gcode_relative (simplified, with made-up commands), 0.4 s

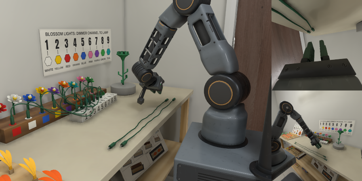R 376 -273 80, -11 -81 -58, 99 -14 0, 20. Base. Camera 51 790 366, 37 -89 -25, -92 -38 0

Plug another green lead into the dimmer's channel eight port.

G91 G1 X-20.9 Y-15.5 Z-20.4 A-5.5 B0.6 C4.1 S19.5
